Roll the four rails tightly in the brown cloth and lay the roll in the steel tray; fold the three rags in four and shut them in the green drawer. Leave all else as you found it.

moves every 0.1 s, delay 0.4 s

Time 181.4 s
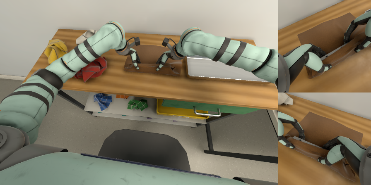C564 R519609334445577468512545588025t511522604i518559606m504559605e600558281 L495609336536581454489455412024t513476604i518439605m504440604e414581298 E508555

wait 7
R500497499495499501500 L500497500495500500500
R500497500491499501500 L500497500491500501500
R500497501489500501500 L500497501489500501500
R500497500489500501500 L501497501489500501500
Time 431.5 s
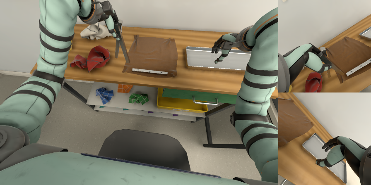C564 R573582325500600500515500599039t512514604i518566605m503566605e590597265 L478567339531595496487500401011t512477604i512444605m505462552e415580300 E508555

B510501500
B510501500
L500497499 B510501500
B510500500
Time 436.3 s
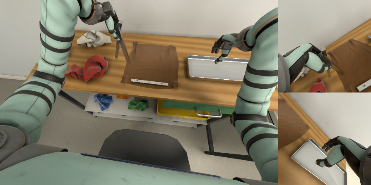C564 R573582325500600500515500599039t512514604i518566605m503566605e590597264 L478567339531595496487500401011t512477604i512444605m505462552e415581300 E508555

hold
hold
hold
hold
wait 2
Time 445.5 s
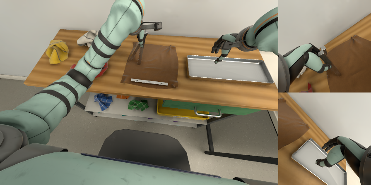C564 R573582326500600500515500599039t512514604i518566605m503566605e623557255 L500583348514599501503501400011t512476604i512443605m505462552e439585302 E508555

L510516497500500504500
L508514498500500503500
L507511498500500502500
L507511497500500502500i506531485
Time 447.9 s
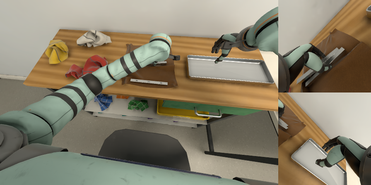C564 R572582325500600500515500599039t512514604i518566605m503566605e623557254 L516611345500600500504500400011t513477604i513444605m505462552e449589298 E508555

hold
hold
hold
hold
hold
hold
hold
hold
hold
hold
Lt504467485i506532485
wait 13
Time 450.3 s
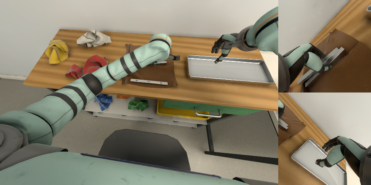C564 R573582325500600500515500599039t512514604i518566605m503566605e623557254 L516611346500600500504500400011t513477604i512444605m505462552e449589298 E508555

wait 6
Lt504468486i506531486m500500501
Lt502478493i504522493m500500503
Lt500495499i501506499m500502506
Lt499504500i500498500m500500506
Li499497500m500500505
Lt499504501m500500505
Lt500505501i500497500m500501503
Lt500503500m500500502
hold
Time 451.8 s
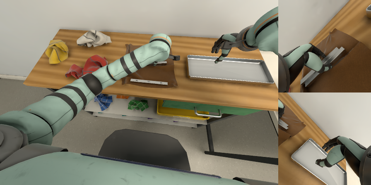C564 R572582325500600500515500599039t512514604i518566605m503566605e623557254 L516611345500600500504500400013t513478604i513442606m505464558e449589298 E508555

hold
Lt500503500i500497500
hold
hold
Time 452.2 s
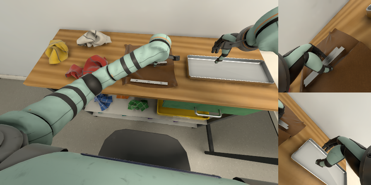C564 R573582325500600500515500599039t512514604i518566605m503566605e623557254 L516611345500600500503500400020t513483604i513438605m505464562e449589298 E508555

hold
Lt500503500i500497500
hold
L499498499
hold
L498495499t500502500i500498500
L497486499
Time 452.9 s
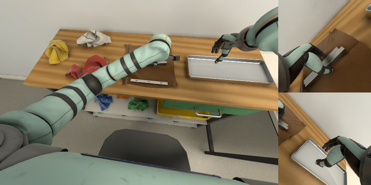C564 R573582325500600500515500599039t512514604i518566605m503566605e623557254 L516611345500600500503500400025t512487604i513435605m505464562e449589298 E508555

L497479499t500503500i500497500e501493505
L497477499
L491480499500501500500t500503500i500498500
L478486500
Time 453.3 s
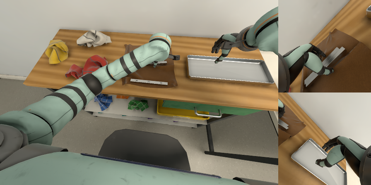C564 R572582325500600500515500599039t512514604i518566605m503566605e623557254 L516610345500600500503500400029t512489604i513432605m505464562e449589298 E508555

L466491501500502500500i500498500
L461493501500502500500
L461493501500502500500t501502500i500498500
L462493501500502501500e468500498
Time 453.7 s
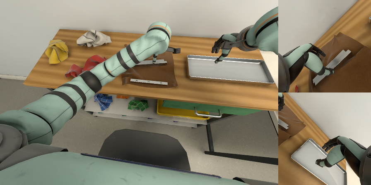C564 R572582325500600500515500599039t512514604i518566605m503566605e623557254 L511601346500600500502500400033t512492604i513429605m505464562e446588299 E508555

L462493500500502501500t500502500i500498500
L462493501500502500500i500499500
L462493501500502500500t500502500i500498500
L462493501500502500500i500499500
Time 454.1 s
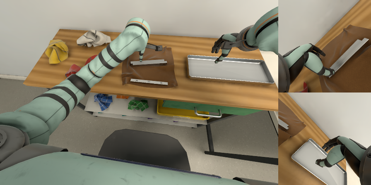C564 R573582325500600500515500599039t512514604i518566605m503566605e623557254 L495598346500600500499500400036t513494604i513427605m505464562e433590298 E508555

L462493501499502500500t500502500i500498500
L462493501499502501500i500499500
L469494500500502501500
L483496500
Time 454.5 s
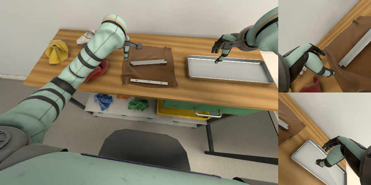C564 R573582325500600500515500599039t512514604i518566605m503566605e623557254 L478596347501600501495501400039t513496605i513425605m505464562e419590295 E508555

hold
hold
hold
hold
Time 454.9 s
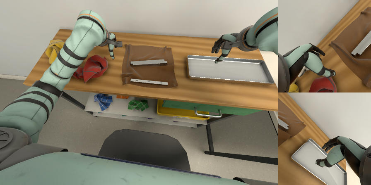C564 R573582325500600500515500599039t512514604i518566605m503566605e624557254 L466594348500600500493500400040t513497605i513425605m505464562e409588292 E508555

hold
L499499498
hold
hold
hold
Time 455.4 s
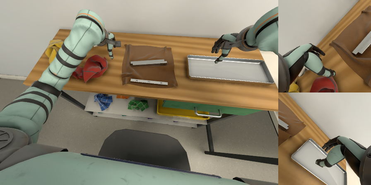C564 R573582325500600500515500599039t512514604i518566605m503566605e623557254 L465594348500600500493500400040t513497605i513425605m505464562e409588292 E508555

Lt500501500i501498500m500500502
Lt500505500i502494500m499498514
Lt500509500i504490500m498482534
Lt500511499i504491499m498462539
Lt500509498i503493498m499454528
Lt500505499m500462510
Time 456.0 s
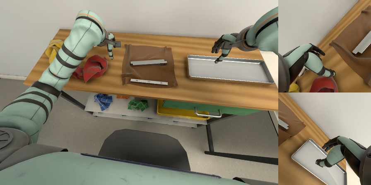C564 R573582325500600500515500599039t512514604i518566605m503566605e623557254 L465594348500600500493500400041t513498605i513424606m505464564e409588291 E508555

Lm500479501
hold
hold
L507503493500498500500t500497501i501499500m500502500
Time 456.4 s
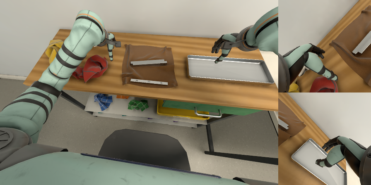C564 R573582325500600500515500599039t512514604i518566605m503566605e623557254 L465594348500600500493500400080t513510603i517415605m503420606e409588291 E508555

L513507487500497500500t500491502i500505501m500505500
L516508486500496500500t500496501i501500500m500502500
L516508486500496499500t500494501i500502500m500505500
L516508486500496499500t500496500i500502499m500505500
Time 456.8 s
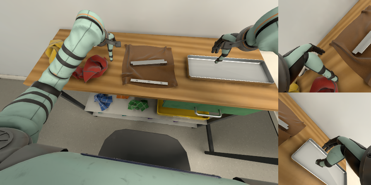C564 R573582325500600500515500599039t512514604i518566605m503566605e624557254 L466595348500600500493500400080t512510603i517415605m503411605e409588291 E508555

L516509486500496500500
L515508486500496500500t500497500i500503500m500505500
L514508487500496500500t500497500i500504500m500505500
L509509492i500504500m500505500
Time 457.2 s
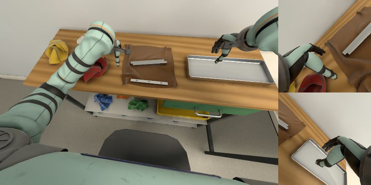C564 R573582325500600500515500599039t512514604i518566605m503566605e623557254 L473599342500600500499500400074t513503605i518417606m503416605e413591291 E508555

L504511496i500501500m500501500
L501511498t500488500i500507500m500504499
L500511499t500500499i500501500m500501500
L501511499t500495500i500504500m500503500
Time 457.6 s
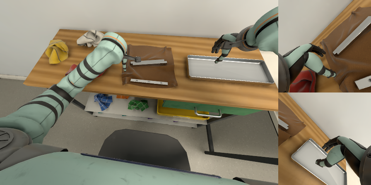C564 R573582325500600500515500599039t512514604i518566605m503566605e623557254 L479603337500600501505501400064t513499605i518422606m503422605e418595290 E508555

L502510499t500504499i500497499m500499500
L504505499i500498500m500499500
L507500499t500503500
L510498500i500499500
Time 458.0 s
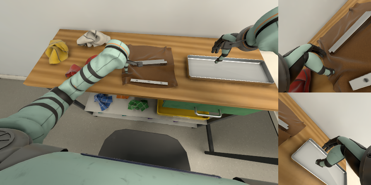C564 R573582325500600500515500599039t512514604i518566605m503566605e623557254 L480609336500600500505500400055t513494605i518427606m503425605e418597289 E508555

L510499500
L510499499
L509498499
L509498500
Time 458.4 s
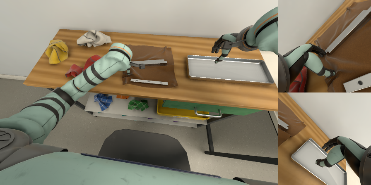C564 R573582325500600500515500599039t512514604i518566605m503566605e623557254 L483611336500600500505500400059t512496604i518424606m503425605e419598288 E508555

L510498500
L510498500
L509498499
L509499499500500500500
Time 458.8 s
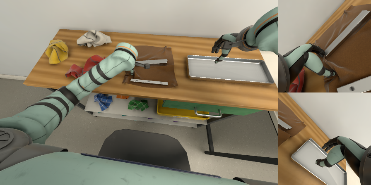C564 R573582325500600500515500599039t512514604i518566605m503566605e623557254 L487611337500600500505500400060t512497605i517424605m503425605e424598289 E508555

L510499500i501500500
L510498500
L508497500t500498500i500503500m500503500
L502493502t501495500i500504500m500502500
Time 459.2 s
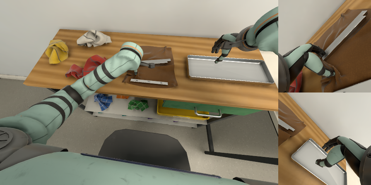C564 R573582325500600500515500599039t512514604i518566605m503566605e623557254 L492611337500600500505500400060t512497605i517424605m503424605e428598290 E508555

L496488504t501483499i499512500m500506500
L493486505t502472496i499518498m500510499
L492487504t503466491i499523496m500514498
L495492502t500507500i501497500m500502500
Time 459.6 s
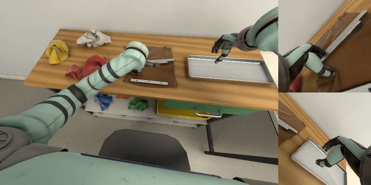C564 R573582325500600500515500599039t512514604i518566605m503566605e623557254 L496611337500600500505500400058t512496605i518426605m503426605e432598291 E508555

L498496500t499518503
hold
hold
Li500498500
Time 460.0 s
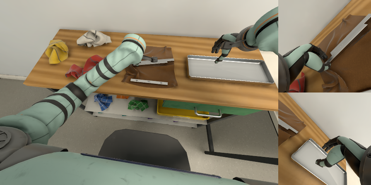C564 R573582325500600500515500599039t512514604i518566605m503566605e623557254 L493606340500600500505500400012t515467600i517446603m503437604e432596293 E508555

L500501501t500496500i500501500m500502500
L501506505500499500500t500491499i500503500m500501500
L501509506t500497500i500502500m500502500
L501508503t500499500
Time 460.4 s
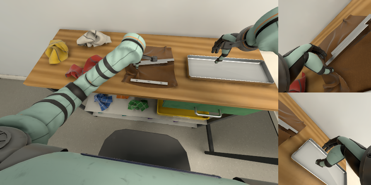C564 R573582325500600500515500599039t512514604i518566605m503566605e623557254 L493606340500600500505500400043t513489605i518433605m503433605e432596293 E508555

L500506500t500496500i500504500m500503500
L499505498t500501500i499500500m500500501e496498501
L499503498t500496499i500503500m500501500
Lt500502500i500501500m500502500
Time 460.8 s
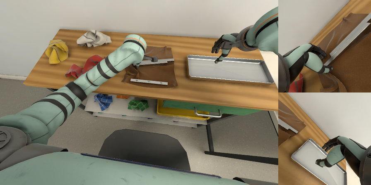C564 R573582325500600500515500599039t512514604i518566605m503566605e623557254 L494610342500600500506500400036t513484604i518435605m503435605e431596293 E508555

L499499499i500501500m500502500
Lt500500501i500502500m500503500
Lt500498500i500501500m500501500
Lt500493499i500504500m500502500
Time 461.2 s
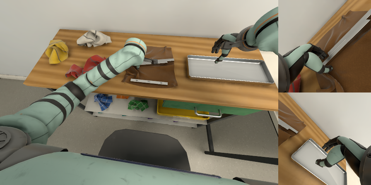C564 R573582325500600500515500599039t512514604i518566605m503566605e623557254 L494612342500600500506500400032t513482604i518437605m503436605e430595293 E508555

Lt501488497i500507499m500504499
Lt501488498i500508499
Lt500491498i500506499m500504499
Lt499506502i500498501m500501501
Lt499505502i500498501m500499501
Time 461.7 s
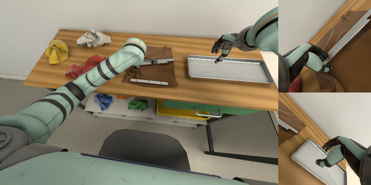C564 R573582325500600500515500599039t512514604i518566605m503566605e623557254 L494612342500600500506500400027t513479604i518440605m503439605e430595293 E508555

Lt500499500i500502500m500501500
Lt500504500i500499500m500501500
Lt500501500i500501500m500503500
Lt500500501m500501500
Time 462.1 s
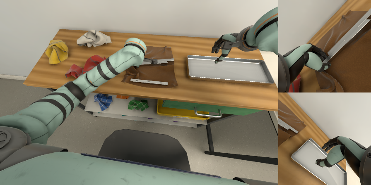C564 R573582325500600500515500599039t512514604i518566605m503566605e623557254 L494612342500600500506500400017t513473603i518445605m503442605e430595293 E508555

Lt500494499i500504499
Lt500501500i500500501m500501500
Lt500497499i500502500m500503500
Lt500494498i500505499m500504499
Lt501490498i500507498m500504499
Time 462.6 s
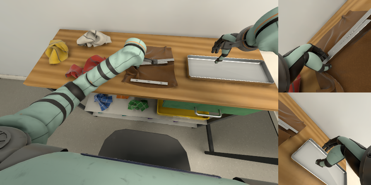C564 R573582325500600500515500599039t512514604i518566605m503566605e623557254 L494612342500600500506500400018t513476604i518445605m503444605e430595293 E508555

Lt501492498m500503499
Lt501493498i499506498m500503499
Li499507498
Lt501493498m500503499
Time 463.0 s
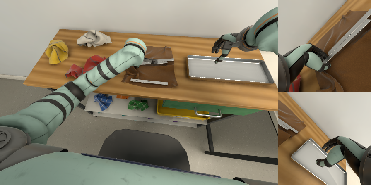C564 R573582325500600500515500599039t512514604i518566605m503566605e623557254 L494612342500600500506500400012t513472603i518448605m504446605e430595293 E508555

hold
Lt501492498
L499497499
L500492499
L501487499
L502484499
L502483499
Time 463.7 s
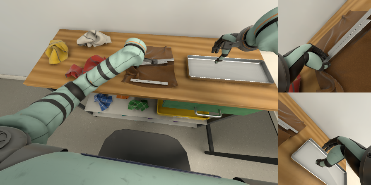C564 R573582325500600500515500599039t512514604i518566605m503566605e623557254 L494612342500600500506500400008t513470603i517449605m503448604e430595293 E508555

L502483499
L502484499
L503484500
L505483500t500491497i500507498m500503500
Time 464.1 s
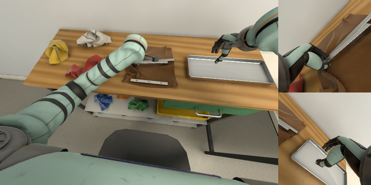C564 R573582325500600500515500599039t512514604i518566605m503566605e623557254 L495608342500600500506500400008t513470604i517449605m503448604e432595294 E508555

L506482499
L506483499
L506484499
L506483499e511492506
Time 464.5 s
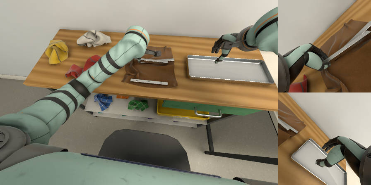C564 R573582325500600500515500599039t512514604i518566605m503566605e623557254 L496600342500600500506500400008t513470604i517449605m503448604e438593296 E508555

L507484499
L508485499
L509486499e508488507
L509486499t501490497i500508498m500504499e502482512
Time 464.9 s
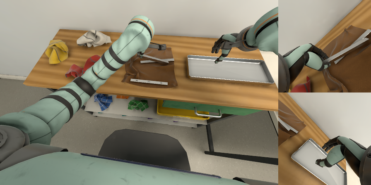C564 R573582325500600500515500599039t512514604i518566605m503566605e623557254 L499594342500600500506500400008t513470604i518449605m503449605e442592297 E508555

L509486499e499479514
L508486499e499478514
L509487499e500478512
L511488499e501478511
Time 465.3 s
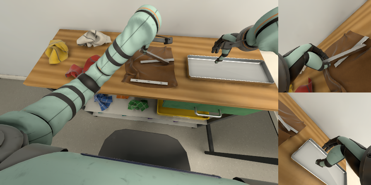C564 R573582325500600500515500599039t512514604i518566605m503566605e623557254 L503589342500600500506500400008t513470604i518449605m503449605e447588299 E508555

L511488499e502478510
L511488499e503478509
L511488499e504478508
L511489499e505480507
